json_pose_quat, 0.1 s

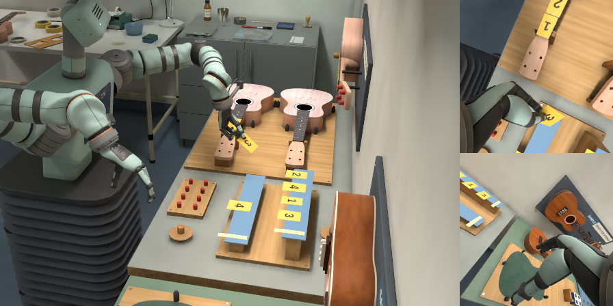R 381 -434 287, 0 0 -100, 97 -25 0, 81, tips 13 -10 103, 18 89 104, 3 90 105. L 521 136 144, 77 -22 -60, 57 -20 80, 0, tips 13 -32 105, 15 -42 105, 5 -37 58. Base. Camera 779 -1355 934, -17 86 -49, 98 20 2
{"right": {"position": [0.381, -0.434, 0.287], "rotation": [0.000, -0.792, -0.611, -0.002], "gripper": 0.081, "thumb": [0.013, -0.010, 0.103], "index": [0.018, 0.089, 0.104], "middle": [0.003, 0.090, 0.105]}, "left": {"position": [0.521, 0.136, 0.144], "rotation": [0.352, 0.723, 0.528, 0.273], "gripper": 0.000, "thumb": [0.013, -0.032, 0.105], "index": [0.015, -0.042, 0.105], "middle": [0.005, -0.037, 0.058]}, "base": [0.000, 0.000, 0.000]}

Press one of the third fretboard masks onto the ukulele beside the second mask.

{"right": {"rotation": [0.000, -0.792, -0.610, -0.002]}, "left": {"position": [0.510, 0.179, 0.145], "rotation": [0.351, 0.773, 0.472, 0.239], "thumb": [0.014, -0.036, 0.104], "index": [0.015, -0.039, 0.104], "middle": [0.005, -0.037, 0.059]}}
